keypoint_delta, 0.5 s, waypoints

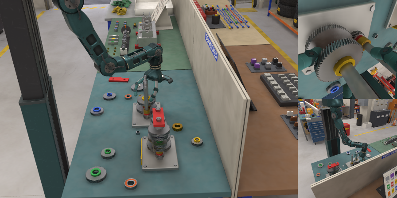R -42 817 1433, -35 80 -49, -46 -61 -65, 93, tips 0 -56 151, 47 27 153, -47 27 152. Base. Camera 914, -2 50 87, 100 4 0

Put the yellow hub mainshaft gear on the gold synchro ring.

R510502514498497499502504504t500502500i500500500m500500500 B500500500
